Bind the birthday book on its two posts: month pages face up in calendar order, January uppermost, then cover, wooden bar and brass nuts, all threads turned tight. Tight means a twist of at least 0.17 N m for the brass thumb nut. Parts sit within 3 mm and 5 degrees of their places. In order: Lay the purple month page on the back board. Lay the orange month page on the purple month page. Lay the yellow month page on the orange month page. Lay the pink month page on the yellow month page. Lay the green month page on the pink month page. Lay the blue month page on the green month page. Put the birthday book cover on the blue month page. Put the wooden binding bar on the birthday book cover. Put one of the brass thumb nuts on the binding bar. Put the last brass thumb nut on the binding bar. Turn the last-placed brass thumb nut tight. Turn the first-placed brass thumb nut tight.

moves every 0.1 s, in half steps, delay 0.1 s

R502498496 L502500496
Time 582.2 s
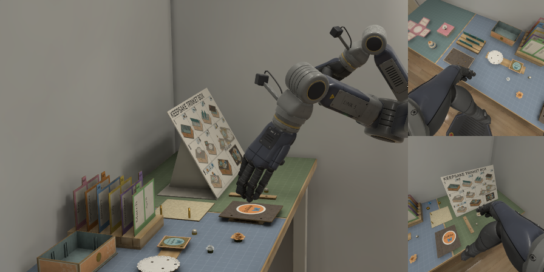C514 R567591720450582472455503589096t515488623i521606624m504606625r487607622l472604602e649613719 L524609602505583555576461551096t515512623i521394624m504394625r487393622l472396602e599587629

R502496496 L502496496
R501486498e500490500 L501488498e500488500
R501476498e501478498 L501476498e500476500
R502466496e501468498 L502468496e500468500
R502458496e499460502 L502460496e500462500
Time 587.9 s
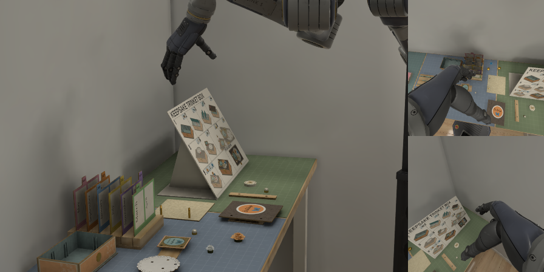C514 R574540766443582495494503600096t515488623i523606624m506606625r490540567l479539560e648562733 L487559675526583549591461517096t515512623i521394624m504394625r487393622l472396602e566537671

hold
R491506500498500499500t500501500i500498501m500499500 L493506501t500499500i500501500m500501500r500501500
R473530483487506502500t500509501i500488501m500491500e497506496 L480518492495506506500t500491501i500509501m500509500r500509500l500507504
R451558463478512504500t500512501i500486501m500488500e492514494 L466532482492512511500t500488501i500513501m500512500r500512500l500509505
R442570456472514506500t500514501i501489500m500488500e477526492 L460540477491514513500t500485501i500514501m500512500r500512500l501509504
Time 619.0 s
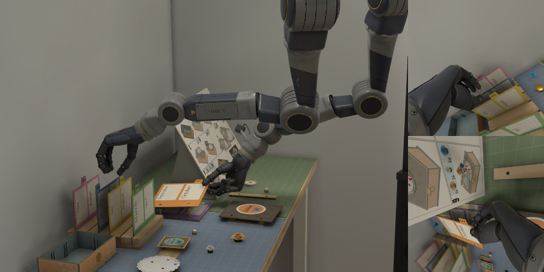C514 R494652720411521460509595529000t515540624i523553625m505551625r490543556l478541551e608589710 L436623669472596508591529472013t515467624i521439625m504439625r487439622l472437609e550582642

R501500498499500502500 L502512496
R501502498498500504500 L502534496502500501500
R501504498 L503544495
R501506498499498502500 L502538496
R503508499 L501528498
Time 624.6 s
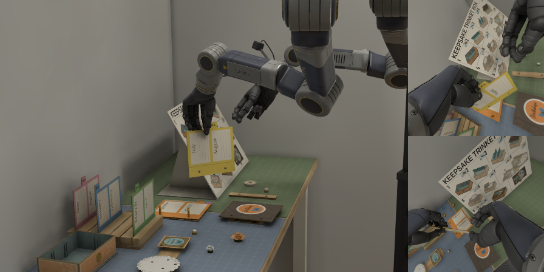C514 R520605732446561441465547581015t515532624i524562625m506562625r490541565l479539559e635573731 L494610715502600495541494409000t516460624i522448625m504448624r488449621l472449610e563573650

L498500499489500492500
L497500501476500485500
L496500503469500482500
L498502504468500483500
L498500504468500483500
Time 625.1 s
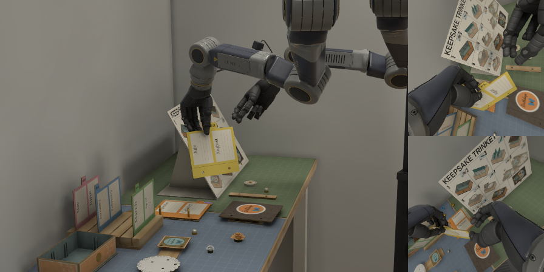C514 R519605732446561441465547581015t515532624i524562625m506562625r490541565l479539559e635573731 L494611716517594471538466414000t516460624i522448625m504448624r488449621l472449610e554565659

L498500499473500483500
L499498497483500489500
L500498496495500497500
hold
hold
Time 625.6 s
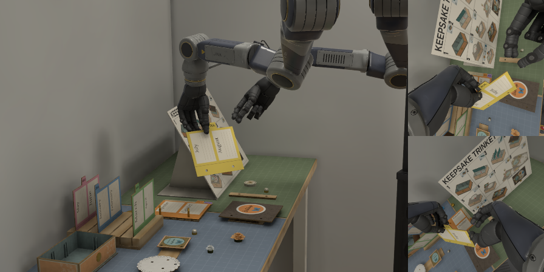C514 R519605732446561441465547581015t515532624i524562625m506562625r490541565l479539559e635573731 L494611716523589461535455418000t516460624i522448625m504448624r488449621l472449610e547560663

hold
L501500498
R495504493502500501500t500495500i500504500m500504500
R487514482504500502500
R483522473
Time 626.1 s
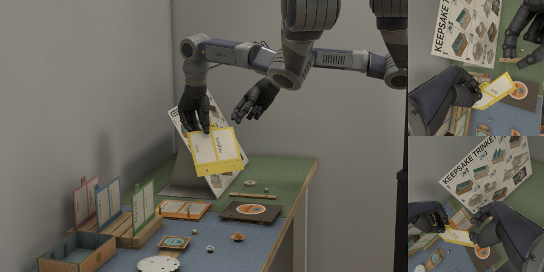C514 R518606730446561442464546581022t514529624i524565625m506565625r490541565l479539559e634574730 L494611716523589461535455418000t516460624i522448625m504448624r488449621l472449610e547560663

R481524472
R479522475
R479522475
R483518480e483506498
hold
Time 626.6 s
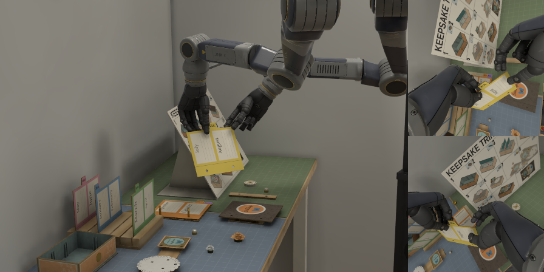C514 R513613724446561442464546581024t514527624i524566625m506566625r490541565l479539559e629578727 L494611716522589461535455418000t516460624i522448625m504448624r488449621l472449610e547560663

hold
hold
hold
R500500496t501504500i500495500m500495500
R498500495
Ri500495500m500495500
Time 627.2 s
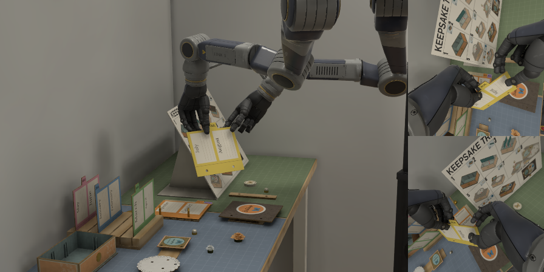C514 R512613724446561442464546582018t515530624i524563625m506562625r490541565l479539559e628578728 L494611716522589461535455418000t516460624i522448625m504448624r488449621l472449610e547560663

Rt500503500i500495500m500495500
Ri500495500m500495500
Rt500503501i500495500m500495500
Rt500503501i500495500m500495500
Rt500504500i500495500m500495500
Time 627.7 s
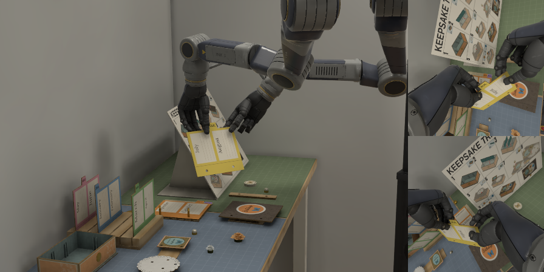C514 R512613724446561442464546582006t515534625i524555626m506555625r490541565l479539559e628578728 L494611716522589461535455418000t516460624i522448625m504448624r488449621l472449610e547560663

Rt500506500i499495500m500495500
Rt500506500
Rt500502500m500499500 Lt500486495i499508497m500502499
Rt501508497i499496498m500496497l500500499 L501496498t500495499i499503499m500501500r500501500
Rt501515493i498492496m499492495r500500497l500500497 Lt500501500i500499500m500499500r500499500l500499500
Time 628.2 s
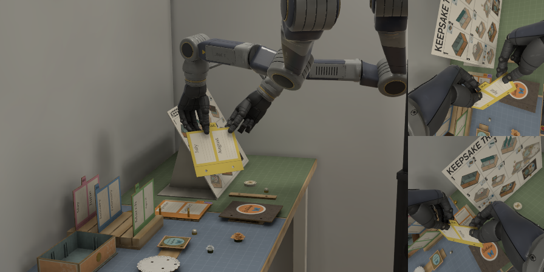C514 R512613724446561442464546582000t515538625i524551626m506552626r490541565l479539559e628578728 L494611716522589461535455418000t515461625i522448625m504448624r488449622l472449610e547560663

Rt502520491i498490496m499490494 L498494499t500502500i500498500m500498500r500498500l500497500
Ri498491496r500500497l501500497 L497490501t500503500i501497500m500496500r500496500l500496500
Rr500500497l501501498 L495478504t500504500i500496500m500495500r500495500l500495500
R500502496500502500500l501501498 L489466508i500494500m500494500r500492500l500491500
R491512491489510499500r500500497l500500498 L477462506503496504500t500503500m500496501
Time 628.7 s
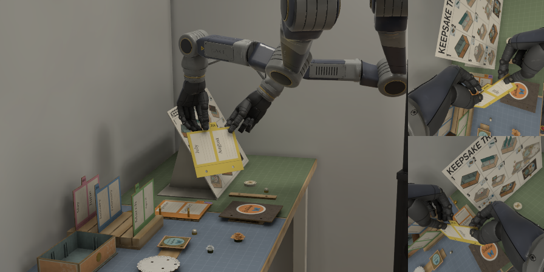C514 R512613724445561442465546582000t515539624i524550625m507551625r490541561l479540555e628578727 L493606718522589461535455418008t515466625i522443625m504442624r488443622l472442610e545557665

R481522485479518498500 L463466497505490507500i499497500m500497501l500494500e488482510
R478526482473522500500r500501497l500500498 L444480478510484512500
R478528482473522500500 L429496458512480515500
R478526482473522500500 L421506448513478518500
R479526480473522500500r500501498l500501499 L421508448515476519500
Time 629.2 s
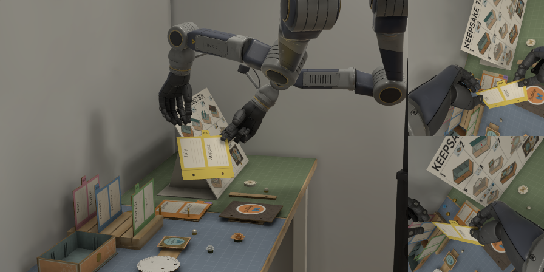C514 R506620720435547441481565574000t515539624i524550625m507551625r490541557l479540552e623584720 L476603711517595472553468421013t515467625i521440625m504439625r488439622l472437610e543559663

R479528480473522500500 L420508447515474519500e490524484
R478528482473522500500 L420510449515474519500e490520486
R478526482473522500500 L420510449515476519500e486520484
R478526482473522500500 L420510447515476519500e482520482
R478526482474522498500 L421510448515476519500e482520482
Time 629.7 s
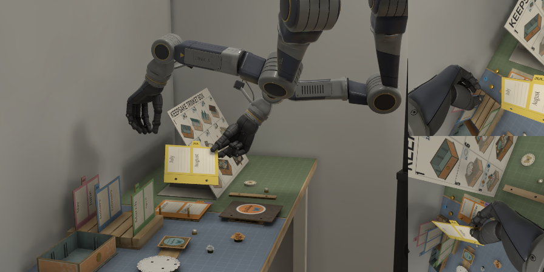C514 R498628715422532446496584554000t515539624i524550625m507551625r490542556l478541551e617587714 L451606697502599490576492436013t515467625i521440625m504439625r488439622l472436610e540565658

R480526483474522498500 L420510449517474520500e480518483
R480524483475520500500 L420508449516474522500e480514483
R482524484478518500500 L422508450514476521500
R485524485480518499500 L422510450515476519500
R487526486482516500500 L422514450515476519500
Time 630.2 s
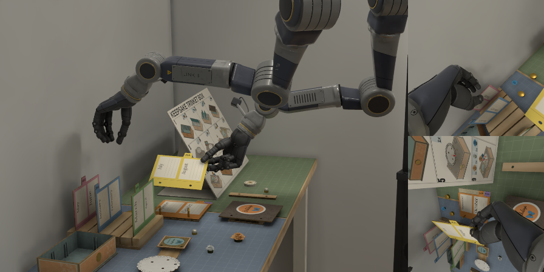C514 R493634712414522455505593536000t515539624i524550625m507551625r490542556l478541551e612589711 L430609685486599502588513454013t515467625i521440625m504439625r488439622l472436610e534569653

R489532490487512500500 L424518451515476519500
R495536493491506500500 L429528454513476518500
R499522497 L453556469509484514500e476508485
R503506499 L481576485505492507500
L497552496
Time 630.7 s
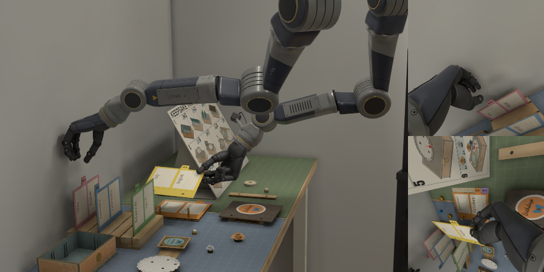C514 R491641711411519458507596528000t515539624i524550625m507551625r490542556l478541551e610589711 L413621676473596508592528471013t515467625i521440625m504439625r488439622l472436610e527572649

L503516499
hold
hold
hold
hold
R506516514494502495500t503519493i497492497r499501500l500501499e492490520
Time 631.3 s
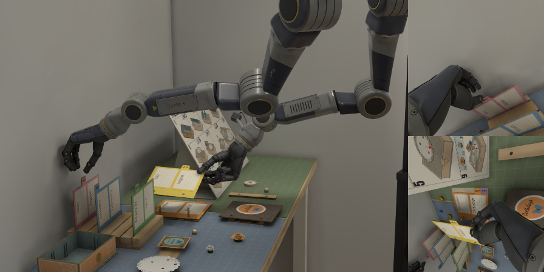C514 R491641710411519458507596529000t515539624i524550625m507551625r490542556l478541551e610589710 L414623676472596508591529472013t515467625i521440625m504439625r488439622l472436610e527573648

R511532531489502492500
R512536538487502491500
R513534536488502489500
R509530525489502490500 L502498496
R507524517494502495500
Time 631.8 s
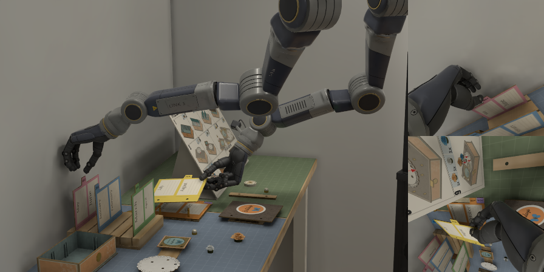C514 R493650719412522458516597518000t516539624i524551625m507551625r489543556l478542551e605586717 L414623676472596508591529472013t515467625i521440625m504439625r488439622l472436610e527573648

R505512507
R502502501498500499500
hold
R503498499
R503498499502500501500
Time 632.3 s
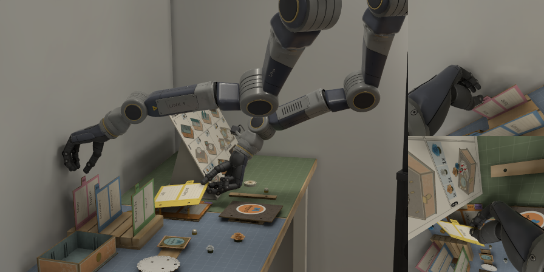C514 R494652721412523457518597516000t516539624i524551625m507551625r489543556l478542551e604586717 L414623676472596508591529472013t515467625i521440625m504439625r488439622l472436610e527573648

R504496497503502504500
R504494497505502507500
R504496497505502507500
R503502499504500505500
hold
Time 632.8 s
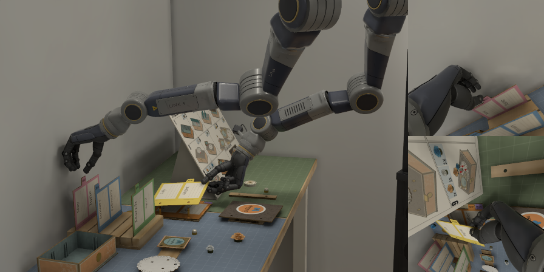C514 R494652721411520459514597519000t516539624i524551625m507551625r489543556l478542551e606587715 L414623676472596508591529472013t515467625i521440625m504439625r488439622l472436610e527573648

R501500498
hold
hold
R503502499 L502522496
R503504499 L502546496502500501500
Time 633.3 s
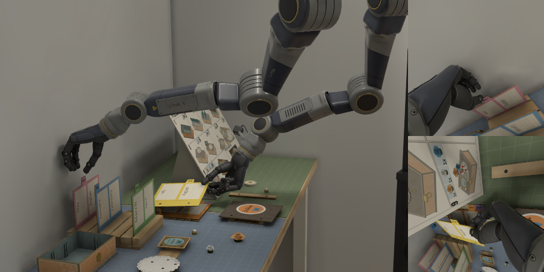C514 R494653721411520459513597519000t516539624i524551625m507551625r489543556l478542551e606587715 L413625676472596508591529472013t515467625i521440625m504439625r488439622l472436610e527573647

R501506498 L504546497
R501506498 L501532498
R501508498 L501524498
R502508496 L504520497
R504510497
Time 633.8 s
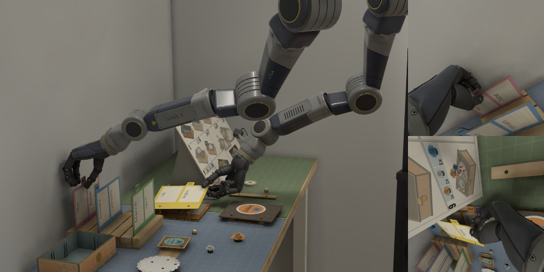C514 R494655721411520459513597519000t516539624i524551625m507551625r489543556l478542551e605587715 L413635676472596509591529472013t515467625i521440625m504439625r488439622l472436610e525574645

R503510499500502500500
R501506498
hold
R503498499
hold
hold
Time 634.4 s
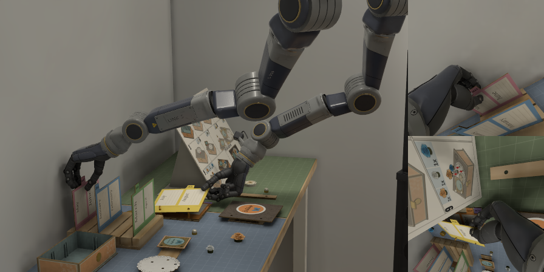C514 R494657721411520460513597519000t516539624i524551625m507551625r489543556l478542551e604587714 L414635676472596509591529472013t515467625i521440625m504439625r488439622l472436610e525574645

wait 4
R503502499503500495500 L502500496t500493500i500504500m500505500r500505500l500506500
R503506499506500489500 L502502496
R501508498508498484500e481484524 Lt500493500i500504500m500505500r500505500l500506500
R502510496509498478500 Lt500499499i500504500m500505500r500505500l500506500
R501510498510500476500 Lt500500499i500504500m500505500r500505500
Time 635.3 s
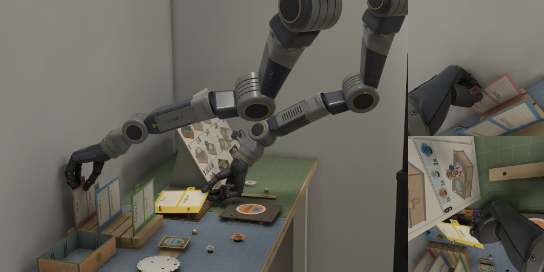C514 R494659721413531460523594524000t516539624i524551626m507551625r489543556l478542551e601584718 L414636676472596509591529472002t515462625i521444625m504445625r488444622l472443610e524574645

R499508497509500478500 Li500505500m500504500r500501500
R499506497509500478500 Lt500494498i500501499m500500499r500502499l501503499
R499504497511500479500 Lt501485496i500503498m500501499r500502499
R501500498507500486500 Lt502479492i499506496m501503497r500503499
R501498498 Lt502480492i499508496m501505497
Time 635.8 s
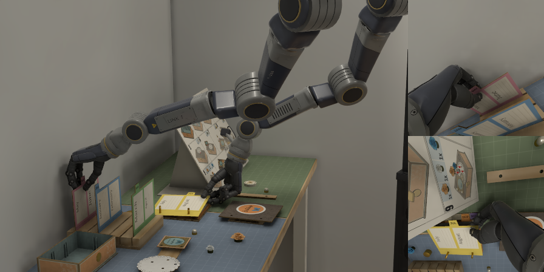C514 R494662721422551464541585532000t516539624i524552626m507551625r489543556l478542551e593581721 L414636676472596509591529472000t515460624i521447625m504447625r487446622l473449609e525574645

Rt501518493m498490495 Lr501505498
Lt502482493i500509497m500506497
hold
Rm500491495
L501496498
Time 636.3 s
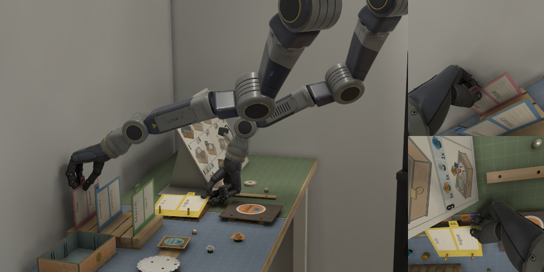C514 R494662721422552464542585532000t515540624i524552626m505552626r489543556l478542551e593581721 L414636676472596509591529472000t515460624i521447625m504447625r487446622l473449609e524574645

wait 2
R502498496502500496500t501509497i499495498m500495498 L501476498
R502496496504500493500t499500500i500499500m500499500 L502456496
R501492498505500491500t500498500i500501500m500501500 L502442496
R504492500506500488500t500497500i500502500m500503500 L504434497e509488518
R515492506508500484500t500497499i500506500m500504499 L503416499e508482524
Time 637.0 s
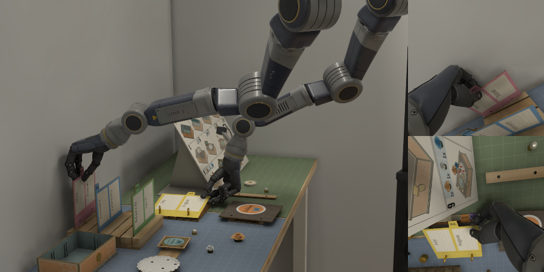C514 R494662721425557466547581535001t515537624i524553626m505553627r489543556l478542551e590579722 L413626676472596509591530472000t516459624i521447625m504448624r488449621l473449609e527573647

R528490510507500481500t500493500i500508499m500509499r500499502l500499501 L502402496e505478525
R541484517506500485500t500495500i500508499r500499504l501497503 L501394498e500474527
R548476521506498492500i500504500m501504500l500499504 L506394501498502499500i499510496m500504499r500501500e497470528
R541462517509488500500m501501500r500499506l501499503e549500519 L526408511496508495500e502472526
R529446513511478508500m501500500l501499505e551496520 L549430523492514489500
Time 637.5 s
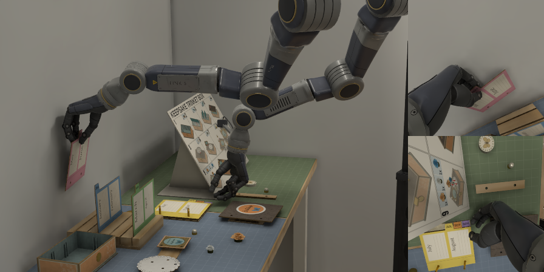C514 R503658725433568469555573541016t515531624i524562626m505562626r490542560l478540554e598579726 L414599676473596509591529471000t516459624i521447625m504448625r488449621l473449609e529567654

R523440512513474514500r500499504e554496517 L568466533488520485500
R521440511513472514500l500500504e553496514 L582494541485526481500
R519440510513472514500r500500502l500500502e549494514 L588508544483528480500
R519438510515472515500e548490516 L588510544483526480500
R521438511515474515500e546488515 L588510544484526478500
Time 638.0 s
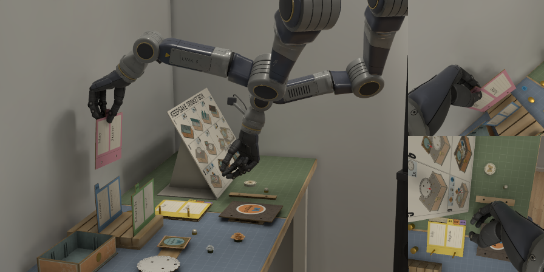C514 R510641728434564461533572562016t515531624i524562626m506562625r490541566l478539560e613577730 L436594687489599500585509448000t516459624i521447625m504448625r488450621l473449609e537565658

R521440511513474514500e544484516 L590508545484528478500
R519440510513472514500 L590508545484528478500
R520438508513472514500 L588508544484526478500
R522438509513472514500 L588508544486526479500
R519440510513472514500e538470522 L588508544485528481500
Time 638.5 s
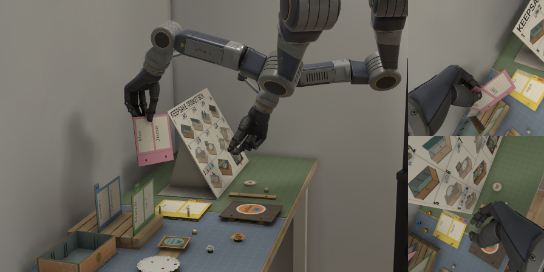C514 R516624731437562452506565576016t515531624i524562626m506562625r490541566l478539560e626573734 L461597699508599485569484429000t516459624i521447625m504448625r488450621l473449609e543563661

R519440510513474514500e537464524 L588510544483528480500
R519438510513474514500 L587510545484526478500
R519438510513472514500 L590510545484526478500e511474517
R517442507513472514500 L584516542485526481500e510476516
R503464490511476513500 L565546532490520486500e503494504
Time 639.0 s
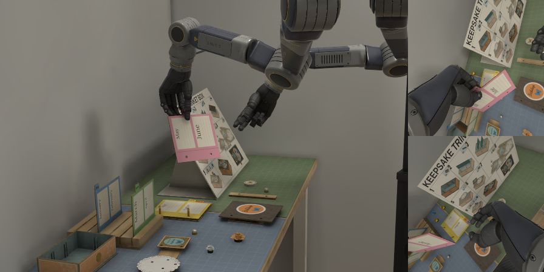C514 R521607735443561444477553582016t515531624i524562626m506562625r490541566l478539560e636563739 L486600712520592466543461419000t516459624i521447625m504448625r488450621l473449609e547558664

R488488476509482509500 L543570518494512490500
R484498478506490505500 L520550506498506495500
R492498489 L504516497
R500498496500500500500
Lt500482493m501504498
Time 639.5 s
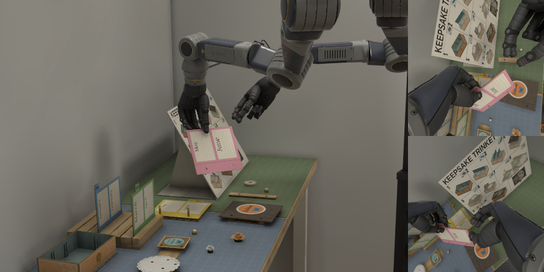C514 R519604732446561442465547581016t515531624i524562626m506562625r490541566l478539560e636563740 L494610715522589461533455417000t516459624i521447625m504448625r488450621l473449609e547559663

hold
hold
R499500497 L499500497
R497500496
hold
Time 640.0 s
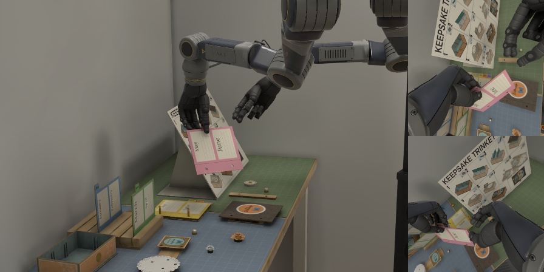C514 R520605732446561442465547581016t515531624i524562626m506562625r490541566l478539560e636563740 L494610716522589461533455417000t516459624i521446625m505448625r488450621l473449609e547559663

hold
hold
R490512493500496504500t500496501i500504500m500504500
R480524487499494506500
R476526481t500497500
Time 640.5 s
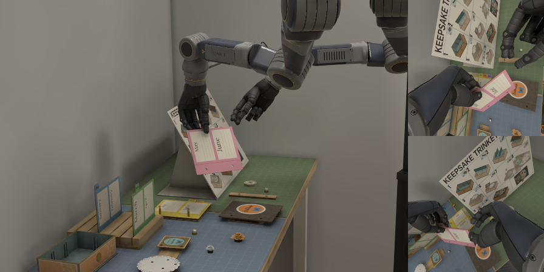C514 R517607731446559440462547580022t515528625i524565626m506565625r490541566l478539560e634564739 L494610716522589461533455417000t516459624i521446625m505448625r488450621l473449609e547559663

R477524475499500502500
R479522471 L500500496
R482520475e478512495
R489512483
hold
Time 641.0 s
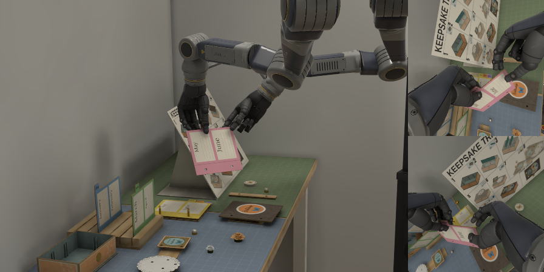C514 R512613725446558440461547580024t515527624i524566626m506566626r490541566l478539560e629569737 L494610715522589461533455417000t516459624i521446625m505448625r488450621l473449609e547559663

hold
hold
Rt500505500i500494500m500495500
R499498497
Rt500505500i500493499m500494499
R500500496t500504500i500493499m500494499
